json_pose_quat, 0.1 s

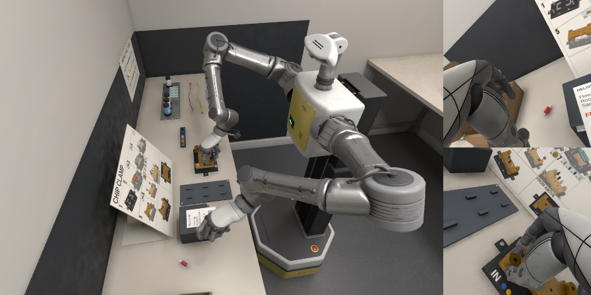R 523 -7 54, 0 0 -100, 93 37 0, 8, tips 16 33 133, 17 67 135, 7 47 78, -11 44 69. L 565 419 143, 32 11 -94, -89 -32 -34, 34, tips 14 -16 125, 16 -86 127, 7 -47 80, -11 -43 71. Base. Camera 571 818 891, -9 -73 -67, -99 14 -2
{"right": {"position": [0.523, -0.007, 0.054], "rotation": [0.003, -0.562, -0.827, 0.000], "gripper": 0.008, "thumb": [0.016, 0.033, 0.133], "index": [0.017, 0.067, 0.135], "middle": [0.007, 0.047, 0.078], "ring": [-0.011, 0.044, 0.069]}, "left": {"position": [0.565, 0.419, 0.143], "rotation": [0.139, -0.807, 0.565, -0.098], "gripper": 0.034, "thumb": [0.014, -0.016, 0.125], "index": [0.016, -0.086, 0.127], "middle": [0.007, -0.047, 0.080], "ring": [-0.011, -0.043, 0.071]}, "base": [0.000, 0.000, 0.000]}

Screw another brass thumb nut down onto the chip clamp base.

{"right": {"position": [0.523, -0.005, 0.054], "rotation": [0.002, -0.732, -0.682, 0.000], "gripper": 0.000, "thumb": [0.017, 0.046, 0.129], "index": [0.019, 0.052, 0.130], "middle": [0.007, 0.047, 0.075], "ring": [-0.011, 0.044, 0.066]}, "left": {"position": [0.565, 0.420, 0.143], "thumb": [0.013, -0.015, 0.125], "index": [0.016, -0.085, 0.126], "ring": [-0.011, -0.043, 0.070]}}
